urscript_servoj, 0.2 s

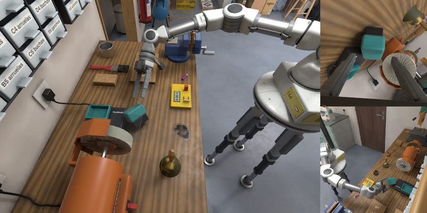R joints 36 90 76 55 -24 60 -33, 696 89 99, 15 82 -54, -55 53 65, 76. Torso joints 349. Camera 573 535 627, 5 -60 -80, -100 -8 0
servoj([0.6274, 1.5782, 1.3349, 0.9594, -0.4237, 1.0444, -0.5773])
rq_move(13)
set_torso([0.349])

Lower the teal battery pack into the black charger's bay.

servoj([0.6110, 1.5914, 1.3333, 0.9456, -0.4228, 1.0403, -0.5854])
